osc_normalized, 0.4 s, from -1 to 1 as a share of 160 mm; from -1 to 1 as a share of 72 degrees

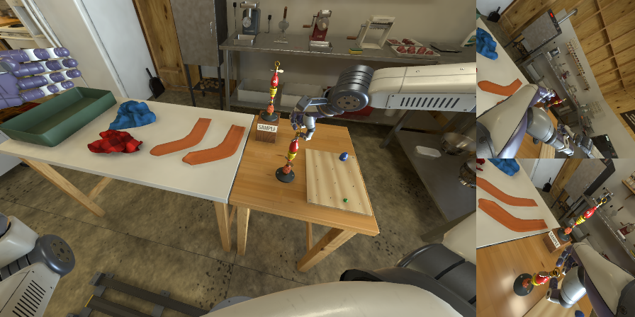R 510 -340 1021, -1 0 -100, 100 3 -1, 14, tips 17 27 106, 17 68 108, 6 44 74, -10 40 66, -21 39 59. L 479 182 1299, -4 -100 7, -98 6 20, 96, tips 15 12 123, 21 -106 124, 4 -106 125, -13 -107 122, -28 -104 102. Camera 127 -22 1386, 66 -19 -73, -27 -96 0

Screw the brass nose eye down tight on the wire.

[0.009, 0.008, 0.003, -0.001, -0.001, 0.419, 0.70, 0.000, 0.000, 0.000, 0.000, 0.000, 0.000, 0.000, 0.000, 0.000, 0.000, 0.000, 0.000, 0.000, 0.000, 0.000, 0.000, 0.000, 0.000, 0.000, 0.000, 0.000, -1.00, 0.000, 0.000, 0.000, 0.000, 0.000, 0.000, 0.000, 0.000, 0.000, 0.000, 0.000, 0.000, 0.000, 0.000, 0.000]
